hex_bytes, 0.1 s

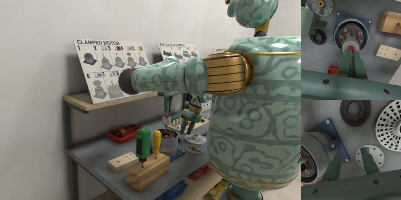R 209 460 1045, -27 96 -4, 80 24 55, 42. L 99 318 976, 0 100 -1, -69 0 -72, 8. Base. Camera 548, 1 27 96, 100 -5 0

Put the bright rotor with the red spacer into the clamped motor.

7678438157647987769D8800800800800800800FFF800800800
